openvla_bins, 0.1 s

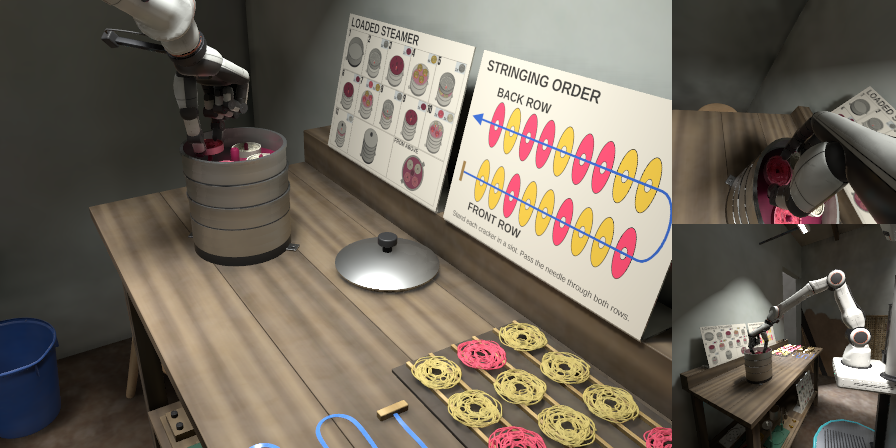R -238 -158 1203, 1 89 46, 27 -44 85, 30, tips 21 31 176, 21 102 178, 9 64 89, -15 61 79, -31 60 72. Base. Camera 613, -1 -89 -45

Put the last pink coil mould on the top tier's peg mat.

128 129 129 128 128 128 29 128 128 128 128 128 128 128 128 128 128 128 128 128 128 128 128 128 128
